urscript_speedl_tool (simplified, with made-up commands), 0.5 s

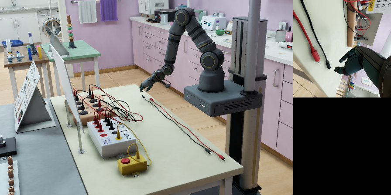R -39 643 1911, -25 74 62, -93 0 -37, 10, tips 13 23 105, 13 55 106, 5 36 62. Base. Camera 1456, -1 34 94, 100 4 0

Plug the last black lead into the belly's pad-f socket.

speedl(in_tool([-0.001, 0.000, 0.023, 0.01, -0.19, -0.01]), a=5)
rq_move(225)
set_thumb([0.000, 0.000, 0.000])
set_index([0.000, 0.000, 0.000])
set_middle([0.000, 0.000, 0.000])
set_base([0.000, 0.000, 0.000])
